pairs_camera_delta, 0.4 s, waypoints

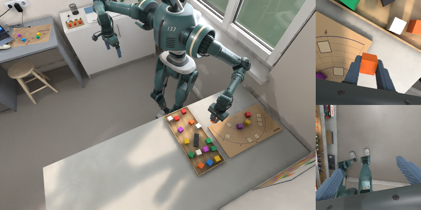R -285 -348 1072, 3 55 83, -71 -57 41, 110. L 364 94 1069, 3 55 83, -65 -62 43, 29. Base. Camera 1050, -3 -55 -83

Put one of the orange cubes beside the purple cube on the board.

R: position x=+0 y=+0 z=+0 | L: position x=+90 y=+9 z=+18 rotation rx=-0.1 ry=-2.7 rz=-4.3 grip=-10 | base forward=+0 left=+0 turn_left=+0.0
